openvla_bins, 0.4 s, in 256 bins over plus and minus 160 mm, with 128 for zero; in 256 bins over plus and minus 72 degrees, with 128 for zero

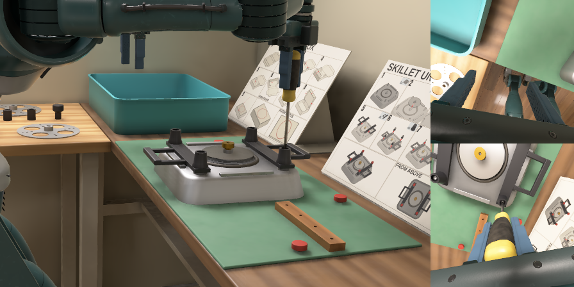R 148 -122 1305, -6 97 25, 61 -17 78, 29. L -206 -203 1639, -4 97 25, 49 24 -84, 80. Base. Camera 1241, 6 -97 -25

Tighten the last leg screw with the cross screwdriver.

128 126 128 124 204 148 0 128 128 128 128 128 128 186 128 128 128
